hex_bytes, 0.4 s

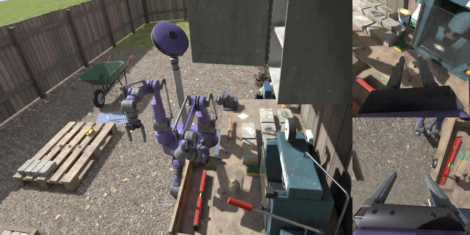R -343 862 1187, 0 100 0, 98 0 -22, 80. L 130 931 1004, 84 52 17, 36 -28 -89, 36. Camera 1304, -7 52 85, 99 13 0

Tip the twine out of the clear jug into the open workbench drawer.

8008008008008008000004CC90C6F7606A38A288CB
